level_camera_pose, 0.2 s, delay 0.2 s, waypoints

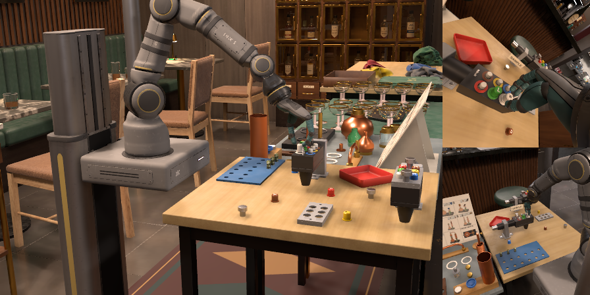R 198 357 1409, 0 100 0, 82 0 -58, 20, tips 12 23 105, 20 55 105, 5 56 106. Base. Camera 488, -1 25 97, 100 3 0
R549589602500600500582500442020t500500500i500500500m500500500 B500500500

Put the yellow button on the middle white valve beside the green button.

R557589580500600500557500418026t500497500i500503500m500503500
